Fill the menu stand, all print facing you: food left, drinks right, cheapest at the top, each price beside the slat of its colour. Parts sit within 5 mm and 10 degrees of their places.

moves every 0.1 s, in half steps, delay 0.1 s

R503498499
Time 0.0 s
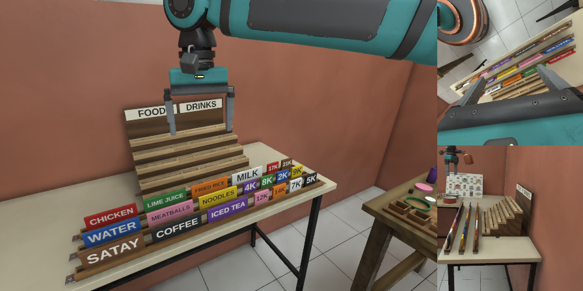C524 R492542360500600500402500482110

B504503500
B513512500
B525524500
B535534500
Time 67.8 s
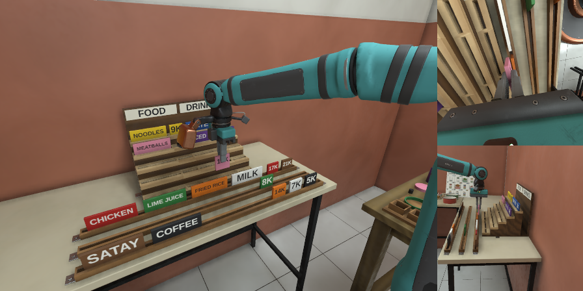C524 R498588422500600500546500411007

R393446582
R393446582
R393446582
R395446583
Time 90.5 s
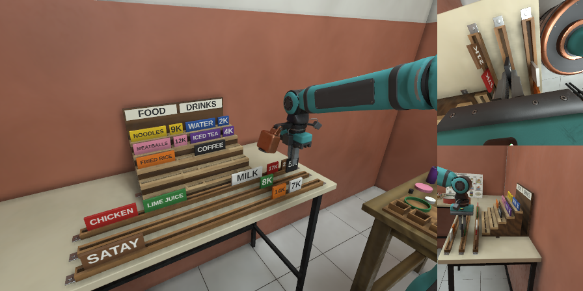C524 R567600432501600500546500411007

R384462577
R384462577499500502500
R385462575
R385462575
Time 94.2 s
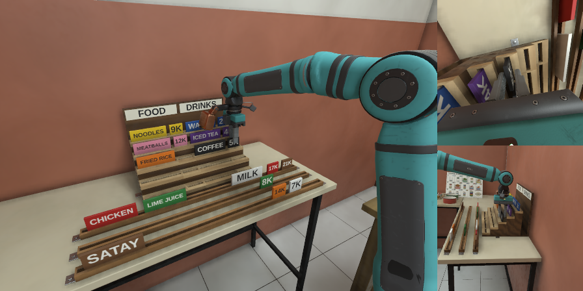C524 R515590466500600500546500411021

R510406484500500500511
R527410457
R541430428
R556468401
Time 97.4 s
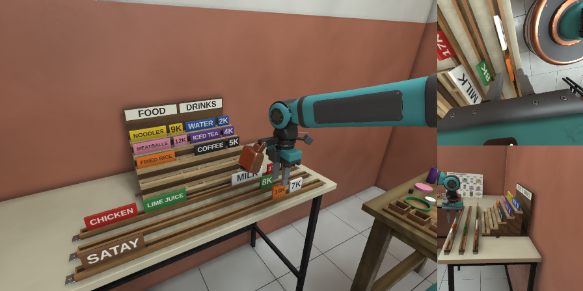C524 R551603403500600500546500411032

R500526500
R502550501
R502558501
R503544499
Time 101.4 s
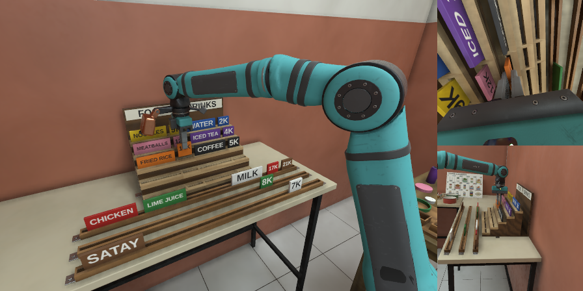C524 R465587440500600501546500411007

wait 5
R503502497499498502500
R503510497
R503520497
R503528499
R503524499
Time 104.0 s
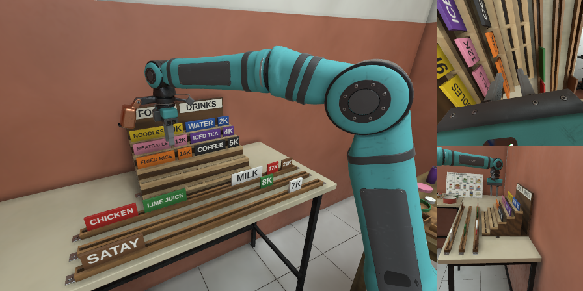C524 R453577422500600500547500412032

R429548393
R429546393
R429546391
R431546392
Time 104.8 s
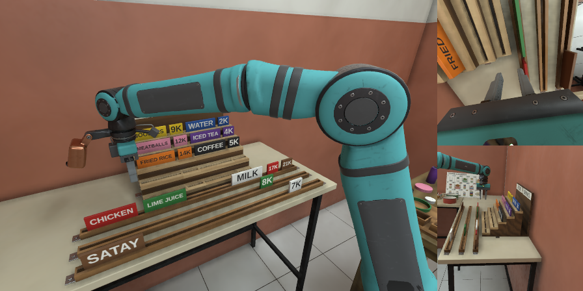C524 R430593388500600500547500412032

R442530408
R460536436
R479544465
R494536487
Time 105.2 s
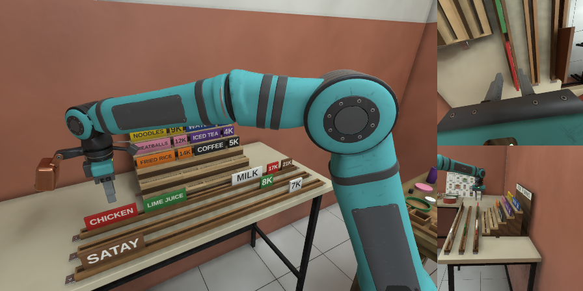C524 R421599374500600500547500412032

hold
hold
hold
hold
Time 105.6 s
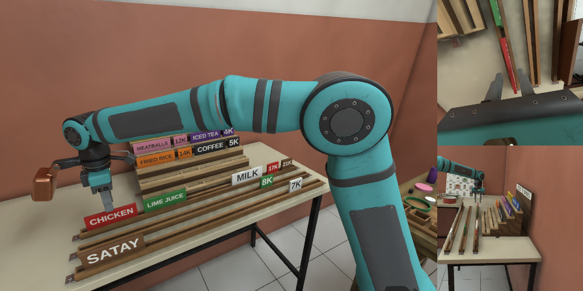C524 R420603373500600500547500412032

R503524499500502500500
R503546499
R503556499
R501544498
hold
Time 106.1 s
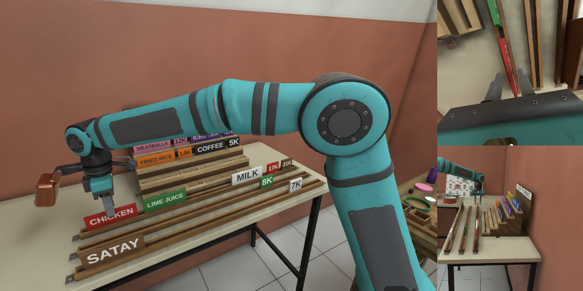C524 R420610373500600500546500411032

hold
R503500499
R503498499500500500468
hold
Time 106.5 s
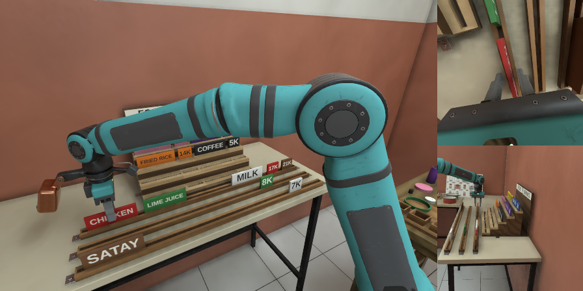C524 R420612373500600500546500411031

hold
hold
R503494499
R503478499
R503456499
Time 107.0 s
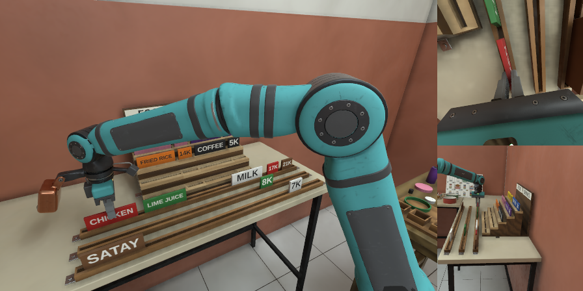C524 R420612373500600500546500411007

R503428503
R509408510
R522400532
R538404554
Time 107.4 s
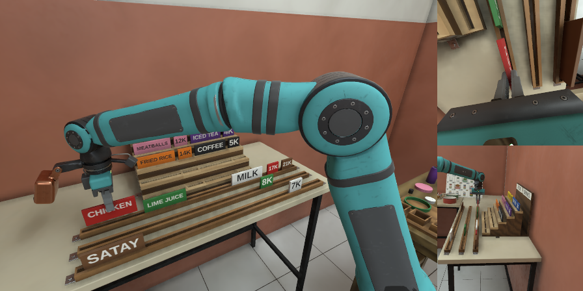C524 R421601374500600500546500411007

R553428581
R565456601
R572484612
R574498617
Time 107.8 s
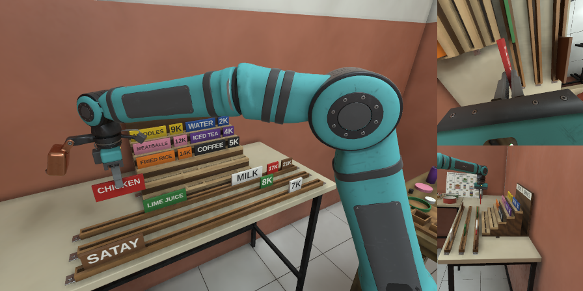C524 R429591387500600499546500411007

R574502617
R574500617
R571498609
R561496595
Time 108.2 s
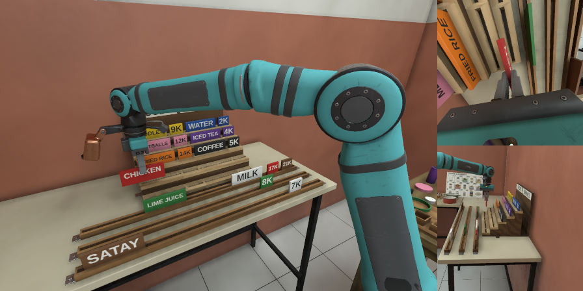C524 R440591406500600499546500411007

R543512563
R522530532
R509532510
hold
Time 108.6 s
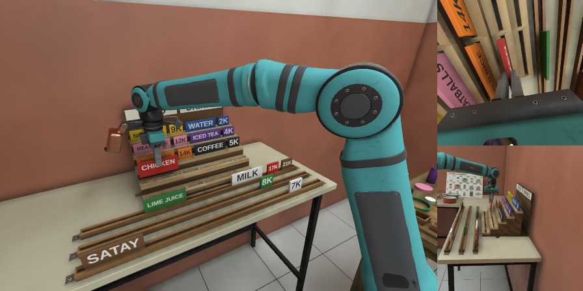C524 R446594417500600500546500411007

hold
hold
hold
R503506499
R503514499501500503500
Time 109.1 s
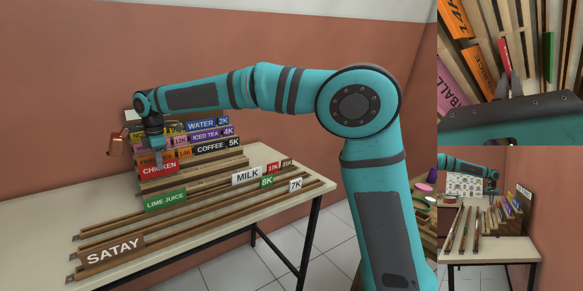C524 R446596417500600500546500411007

R503524499
R503528497
R501524498
R501518498500500500514
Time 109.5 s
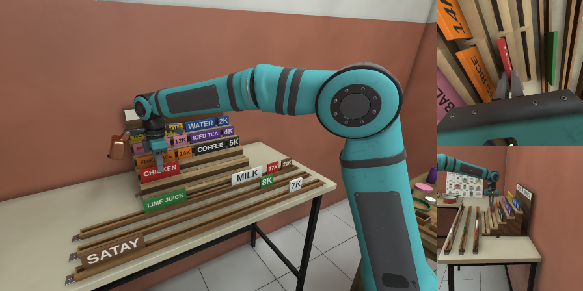C524 R446600417499600500546501411007

hold
R503500499
hold
R503492499
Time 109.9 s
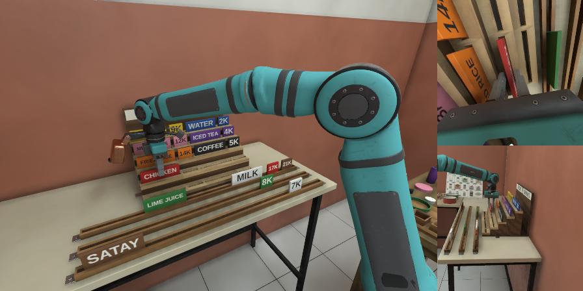C524 R446602417499600500546501411021

R503472499
R503448499
R509422499
R522408499500500500511
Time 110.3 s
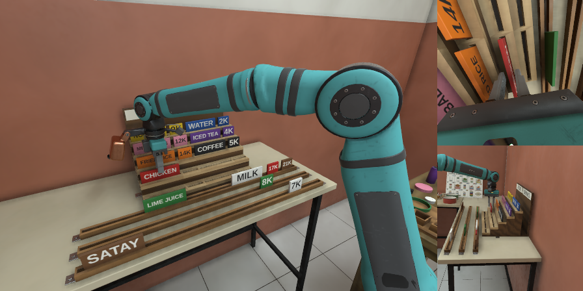C524 R447596417499600500546501411021

R552412504
R586426510
R614456514
R630488518
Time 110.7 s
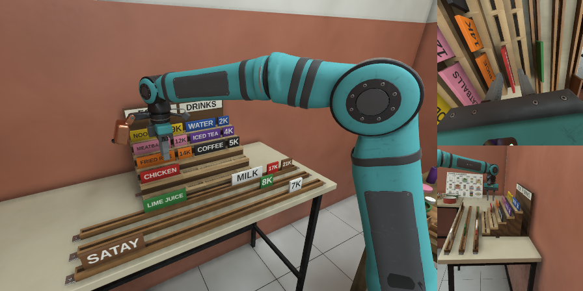C524 R455585418499600500546501411032

R635512516
R636524518501500498500
R639526517
R639528517
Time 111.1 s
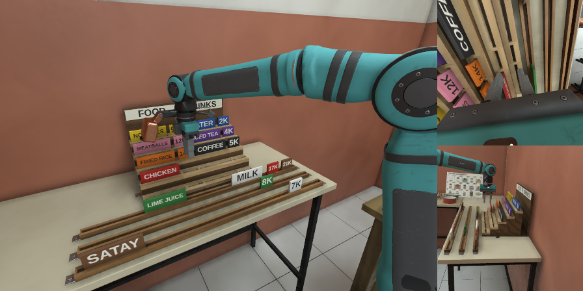C524 R478587421499600500546501411032

R639528517
R637526516
R636526518
R636526518
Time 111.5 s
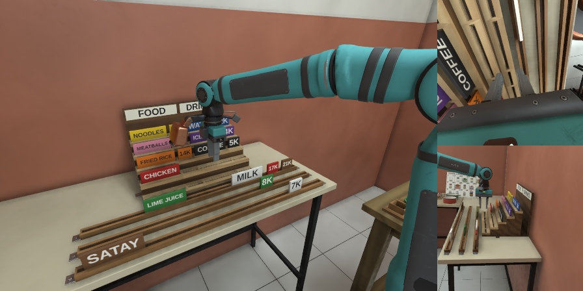C524 R500592425499600500546501411032

R638522519
R634516517
R610518513
R582524509
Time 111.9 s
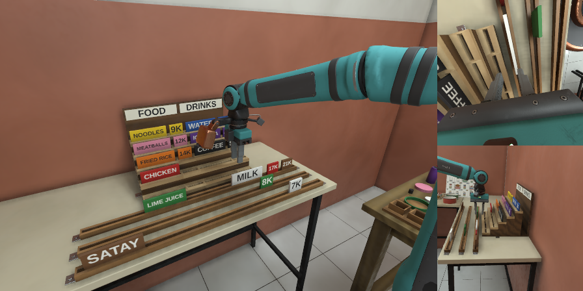C524 R521595428499600500546501411032

R545538504
R521546501
R506538500
R503522499
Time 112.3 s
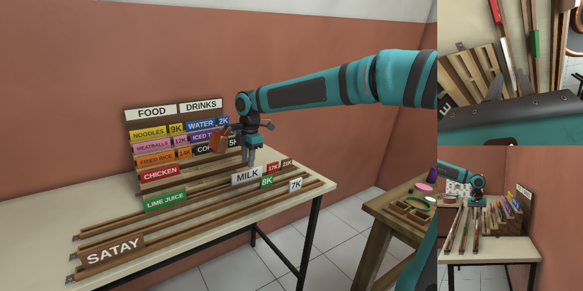C524 R527602429500600500546500411032

hold
hold
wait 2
R501524498500498500500
R501548498
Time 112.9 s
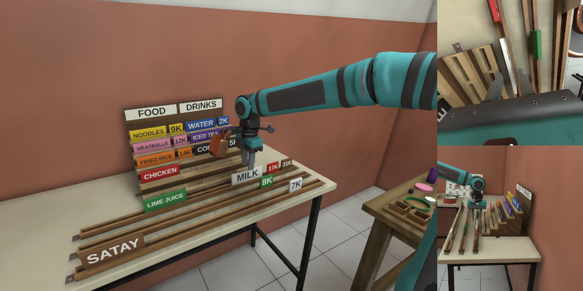C524 R527603429500600500546501411032

R501558498
R500544500
R501522498
R501508498500500500500
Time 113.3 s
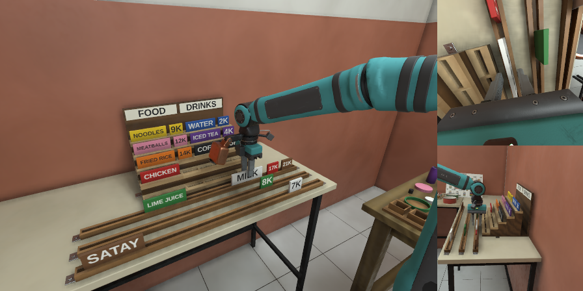C524 R527611429500600500547500412032

hold
R503498499500500500468
hold
hold
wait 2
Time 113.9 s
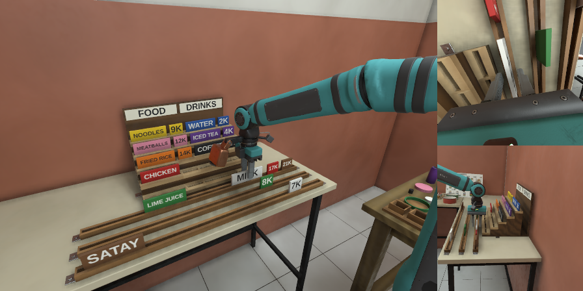C524 R527612429500600500547500412032

hold
hold
hold
R501494498
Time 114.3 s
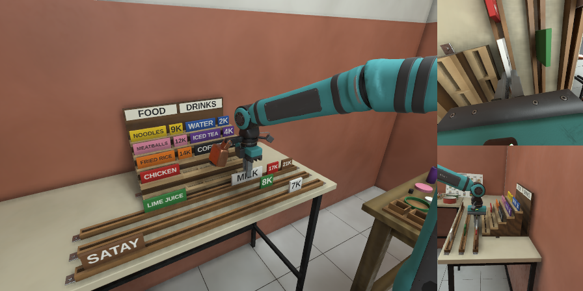C524 R527612429500600500547500412007

R501478498
R497460501
R477446511
R451442523
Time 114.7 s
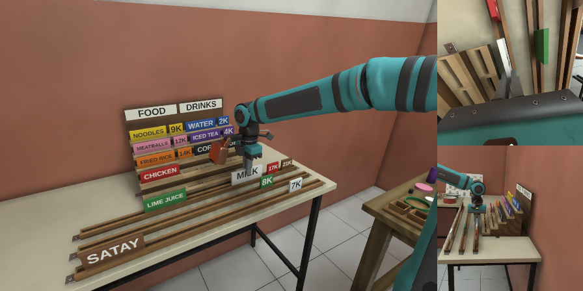C524 R526607429500600500547500412007

R421444535
R402446545
R393446548
R392446550
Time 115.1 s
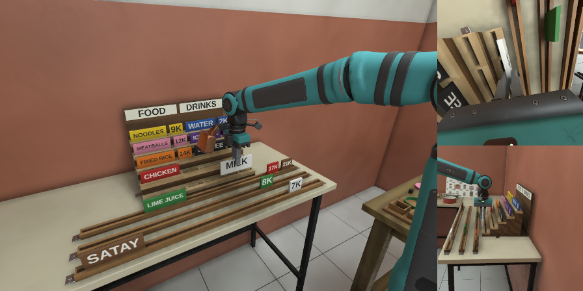C524 R512599435500600500547500412007

R401448544
R416456537
R444484524
R472516511
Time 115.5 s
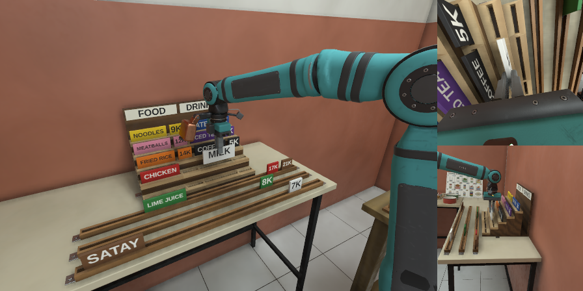C524 R498592441500600500547500412007

R492526504
hold
R503504497
hold
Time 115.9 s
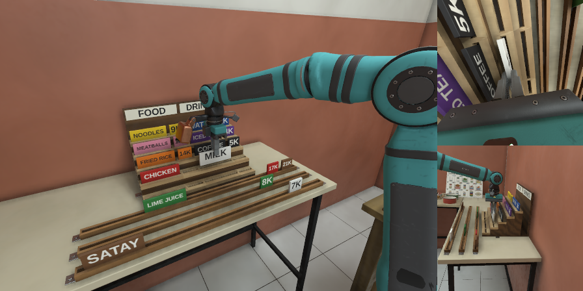C524 R496596443500600500547500412007

hold
R503498499
hold
hold
R502498501
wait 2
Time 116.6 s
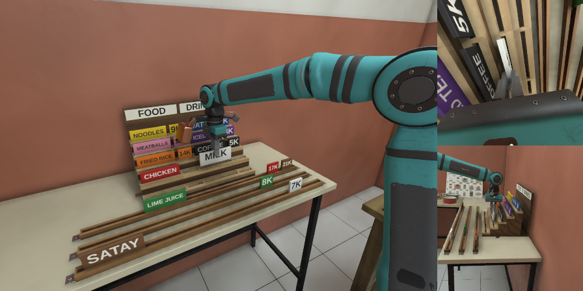C524 R496596443500600500547500412007

R503504499500502500500
R503512499499502502500
R503522499
R503528499
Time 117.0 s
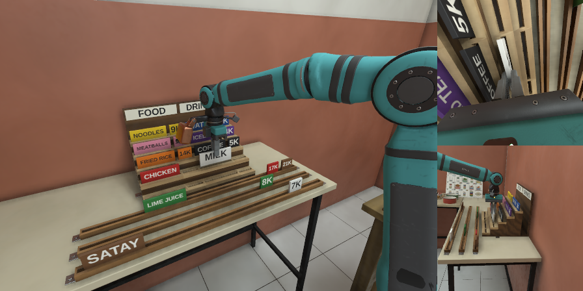C524 R496597443500600500546500411007

R503524499
R503518499502500501514
hold
hold
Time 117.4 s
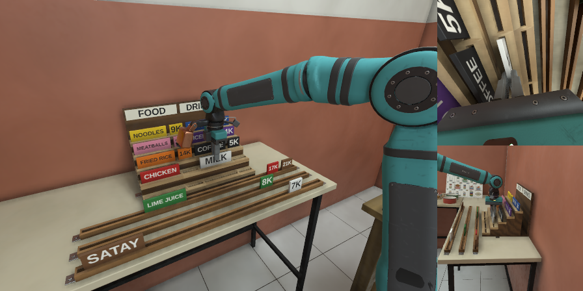C524 R496602443499600500546500411019

R501498498500500500500
R501494498
R501474498
R503446497
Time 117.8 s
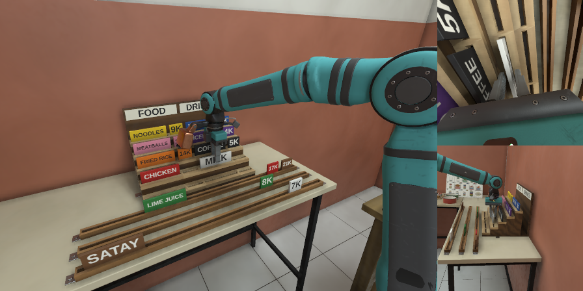C524 R496602443499600500546501411021

R508418496
R518402492500500500511
R546404481
R579420465
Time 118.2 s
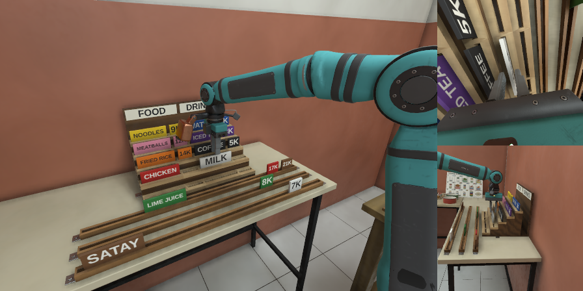C524 R497590442499600500546501411032

R607456452
R623492443
R630520441
R632534442
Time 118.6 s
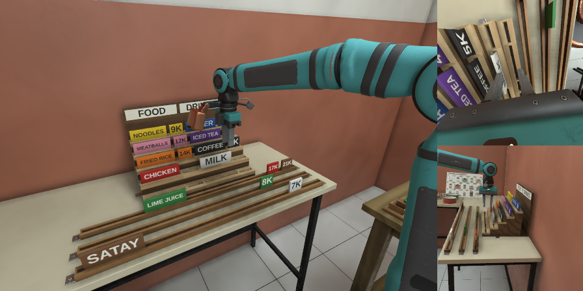C524 R513583435499600500546501411032

R632536442
R632538442
R633538440
R631538439501500498500
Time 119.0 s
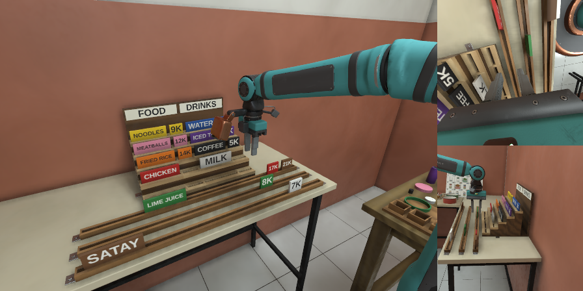C524 R534589426499600500546501411032

R631536439
R630534441
R625528444
R612522450
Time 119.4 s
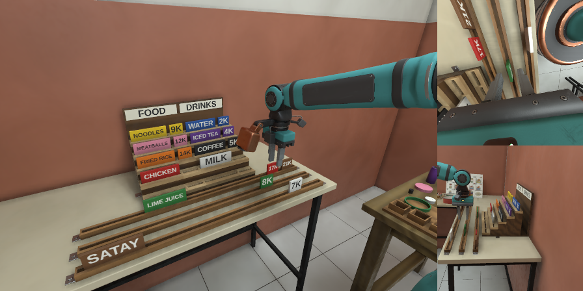C524 R555596417499600501546501411032

R580530463
R544540480
R515538493499500497500
hold
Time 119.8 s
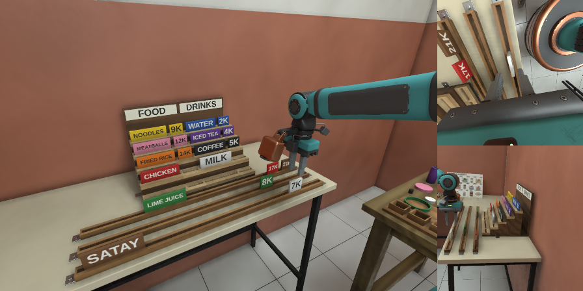C524 R567600412499600501546501411032

hold
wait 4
R498498499
hold
hold
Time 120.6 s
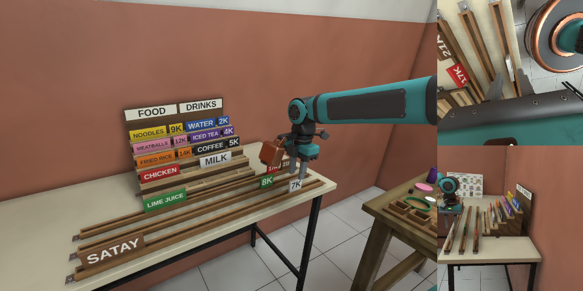C524 R568603412500600500546500411032

R499526497
R500550496
R500558496
R499544497
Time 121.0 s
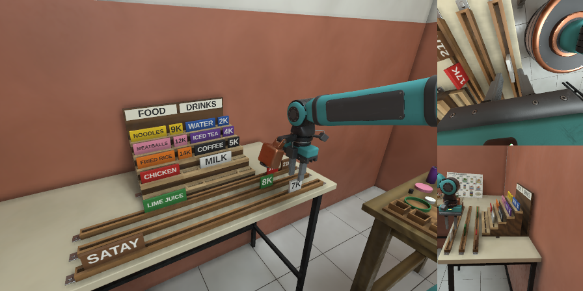C524 R567608412500600500546500411032

R501522498
hold
hold
R501498498502500501468
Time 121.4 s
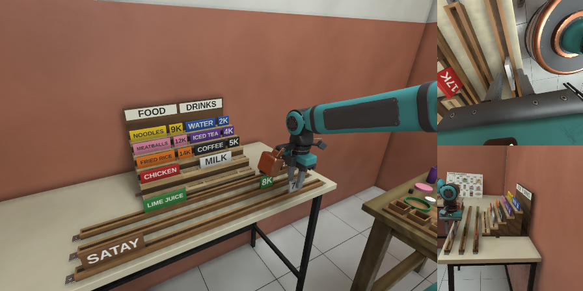C524 R567612412500600500546500411032

hold
hold
hold
R501496498
